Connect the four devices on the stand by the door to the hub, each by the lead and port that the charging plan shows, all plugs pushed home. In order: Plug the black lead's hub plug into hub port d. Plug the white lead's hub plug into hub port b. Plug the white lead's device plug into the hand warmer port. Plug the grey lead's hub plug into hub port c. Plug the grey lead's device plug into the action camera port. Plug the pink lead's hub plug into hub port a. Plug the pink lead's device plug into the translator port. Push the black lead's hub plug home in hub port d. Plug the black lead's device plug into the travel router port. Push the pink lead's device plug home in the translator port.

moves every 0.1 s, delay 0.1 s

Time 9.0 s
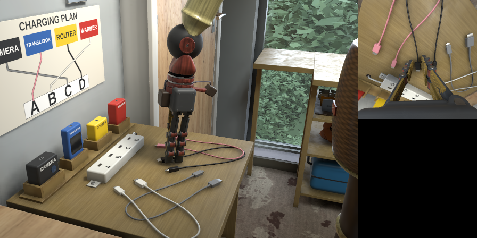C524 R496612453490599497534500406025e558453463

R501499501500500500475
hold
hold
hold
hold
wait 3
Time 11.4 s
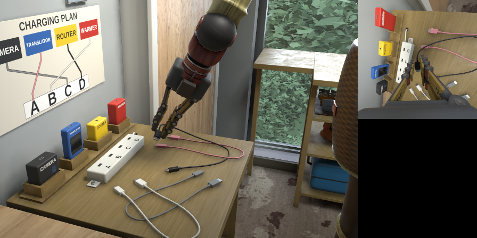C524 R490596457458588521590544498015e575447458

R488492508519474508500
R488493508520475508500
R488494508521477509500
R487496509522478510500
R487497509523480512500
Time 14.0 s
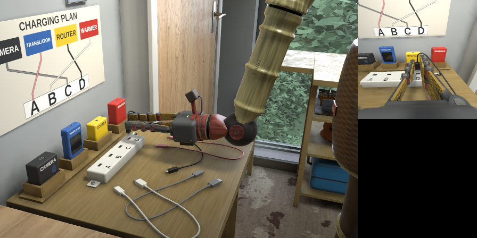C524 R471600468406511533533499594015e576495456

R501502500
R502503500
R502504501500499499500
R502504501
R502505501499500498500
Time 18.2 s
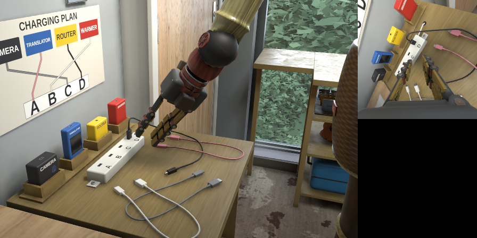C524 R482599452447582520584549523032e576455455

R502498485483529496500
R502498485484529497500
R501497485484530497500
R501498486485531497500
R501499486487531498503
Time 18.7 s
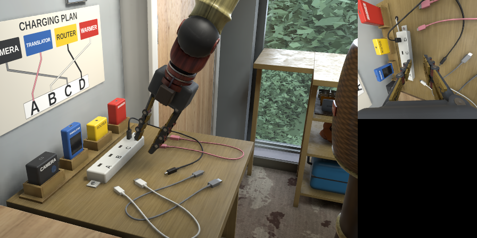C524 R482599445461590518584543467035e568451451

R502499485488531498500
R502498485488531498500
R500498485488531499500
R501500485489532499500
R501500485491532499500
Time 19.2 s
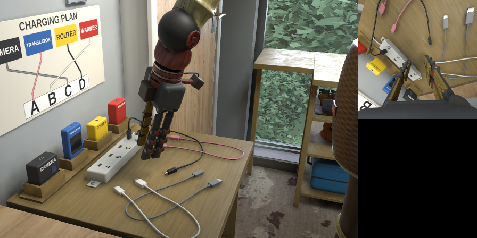C524 R482599436476596515544525414038e565452448

R501501486491532499500
R501501486491532499500
R501502486492532499500
R502504487493533499500
R502505487493533499500
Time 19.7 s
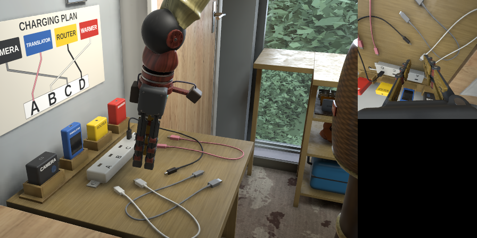C524 R482600427486598511486509401038e562457445

R502507489494532499500
R502508491495530499500
R502509494496524499500
R501508497497517500500
R501505500498509500500
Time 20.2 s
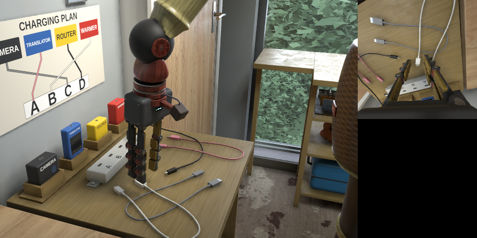C524 R482606422493599508435502424038e559464443

R502502501499503500500
hold
hold
hold
R501503500500502501487
R501508500500503502500
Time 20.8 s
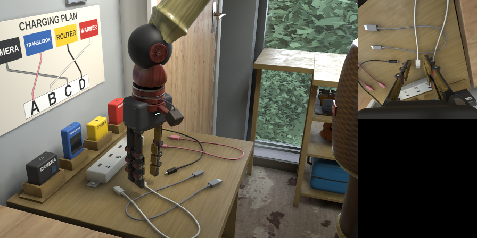C524 R482607421494600507429501430038e559465443

R502510500
R501506500500501501500
R501503500
R501502501500500500500
hold
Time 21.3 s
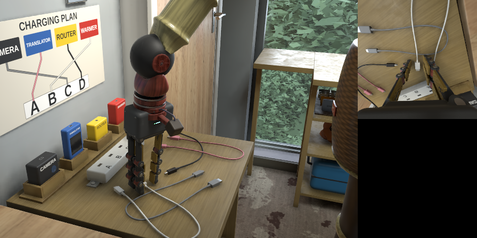C524 R482612421492599507427499432032e558468442

hold
hold
R503501502501500500474
hold
hold
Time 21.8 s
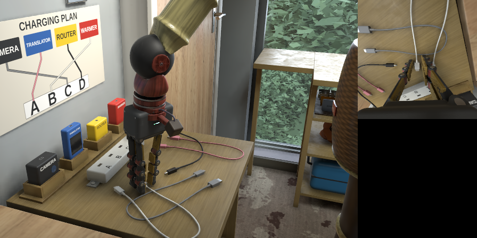C524 R482612421492599507427499432026e558468442

hold
hold
hold
hold
hold
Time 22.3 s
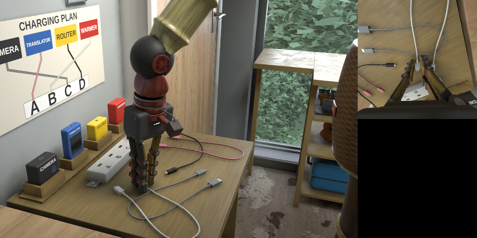C524 R482612421492599507427499432015e558468442

R503497502502491499500
R503492502503482500500
R501488501504475501500
R500486501504470501500
R500486502505468501500
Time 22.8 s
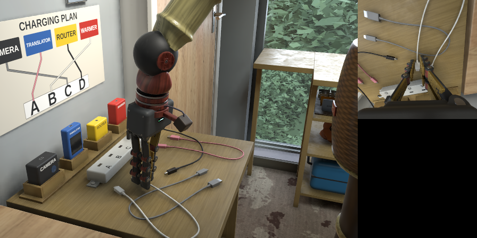C524 R482609421489599509449502414015e559466442

R500486502506467501500
R499486503507467501500
R499487504508468501500
R498487504508468502500
R497487505508467502500
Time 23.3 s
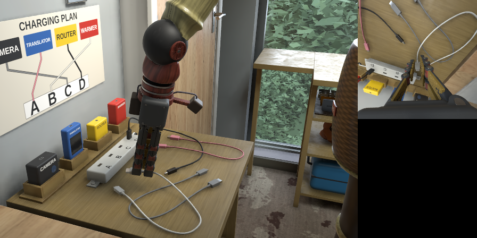C524 R481604422482598511502512401015e562460442

R497488507509467502500
R496489508510468502500
R496491508511469502500
R494491508512469502500
R494492509513469503500
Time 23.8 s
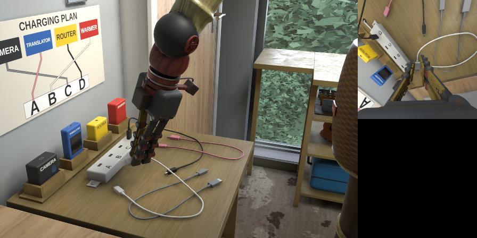C524 R478598426470594514562530427015e565454443

R494492510513469503500
R495493510514470503500
R495494510515471504500
R493495510516471504500
R493495510517471504500
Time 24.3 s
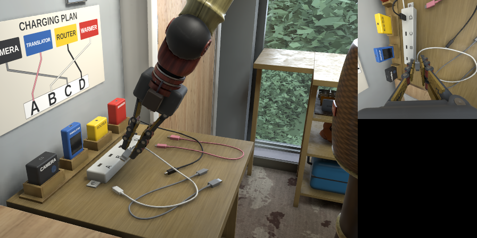C524 R475596430458589517586545476015e567453444

R494496510518472505500
R494496510518473506500
R494497510520474507500
R494497510521475508500
R493498510523476508500
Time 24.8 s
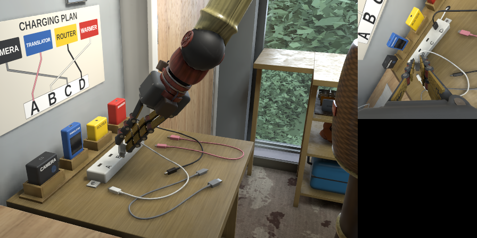C524 R470595436440577519576548543015e571456446

R493498510524478509500
R494500510525480511500
R494501510526482512500
R495501510527485514500
R495502509527488516500
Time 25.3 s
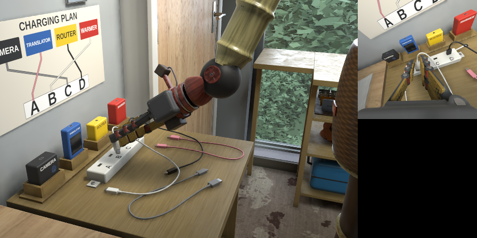C524 R466596441420555523544528586015e574467447

R496504507526493519500
R497505506524497520500
R500506505518501518500
R501506504511503515500
R502504503506502509500
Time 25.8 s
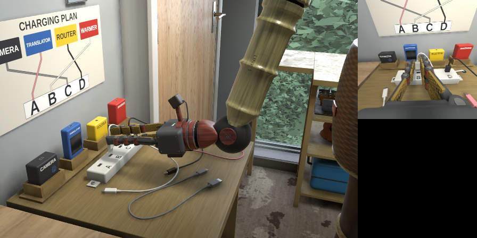C524 R463599444407517532532501595015e571490442

R503502502
hold
hold
hold
hold
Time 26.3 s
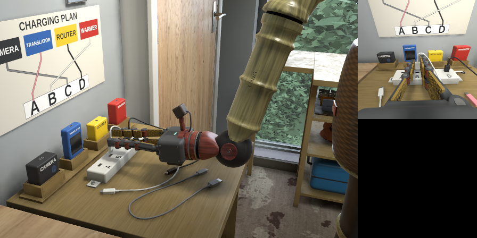C524 R464600444406511533533499594015e571498441

hold
R501498501
hold
hold
R499495501499500498500
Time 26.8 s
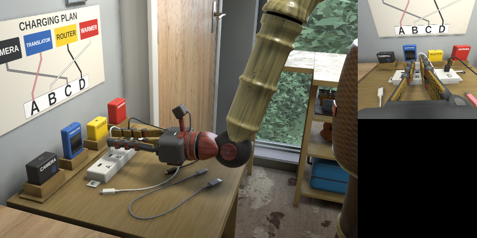C524 R464600444406511533533499594015e571498441

R498493501498500495500
R499493501498500494500
R501496501498500495500
R501498501499500497500
R500500500
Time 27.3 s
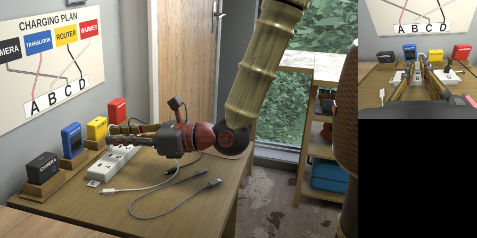C524 R463599444407519532533499594015e571492441

hold
hold
R502498501
hold
hold
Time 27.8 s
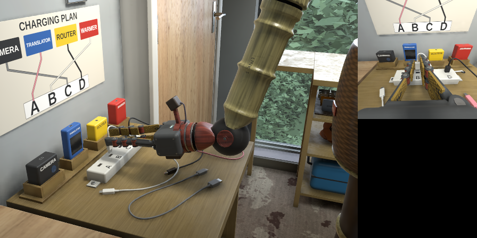C524 R463600444408520533533499594015e571492441

hold
R501499501
R501501501
R502502501
R502503501
R502503500
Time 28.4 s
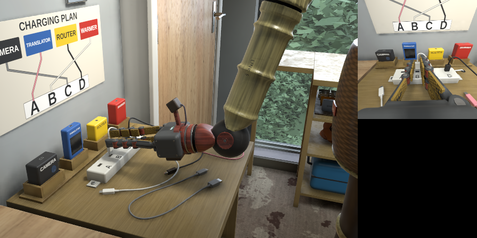C524 R463601444408520533533499594015e571493441

R501503500
R501503500500500499500
R502504501
R502506501499499498500
R502508501
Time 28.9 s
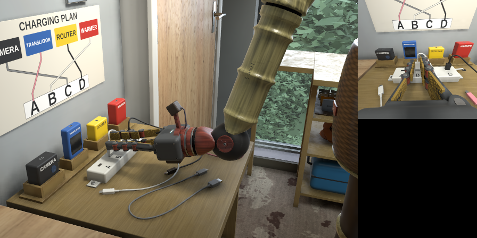C524 R463602444408520533533499594015e570495441

R502509501
R502510501
R502512501
R502510501
R502498501499500499500
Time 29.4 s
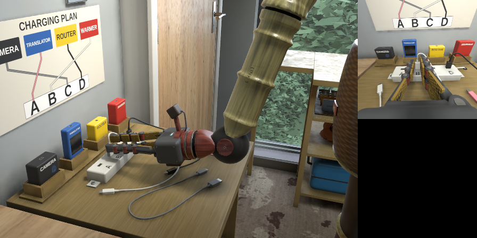C524 R463604444407519533533499594015e570497441

hold
hold
hold
hold
R501498501
R502498501500500499511
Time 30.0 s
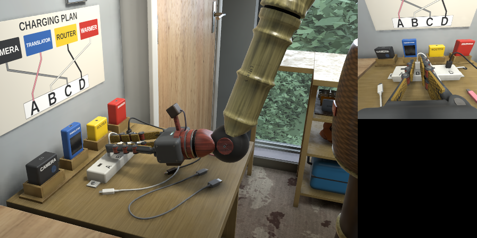C524 R463604444408520532533499594015e570495441

hold
hold
hold
hold
hold
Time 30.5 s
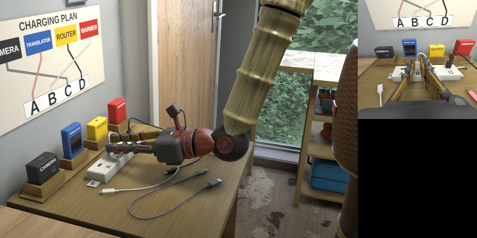C524 R463604444408521532533499594017e570495441

hold
R501498501
R504496500498499498500
R511493497495498495500
R514490495489498490500
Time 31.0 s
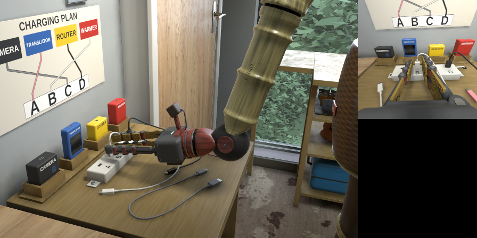C524 R464604444408523532532499595026e570494441

R512491495482501485500
R509492495477505483500
R507493493475509483500
R505493492474513485503
R503493490475516486500
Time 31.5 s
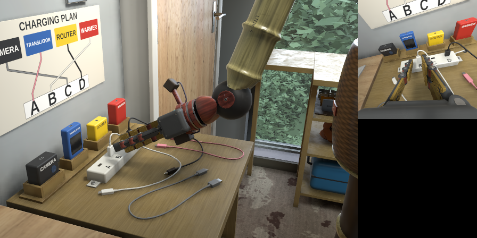C524 R469601441419553523540522589026e574472445

R502494489476519488505
R500494488477521490500
R500496489478522491504
R499496489479524492500
R499497489480525492500
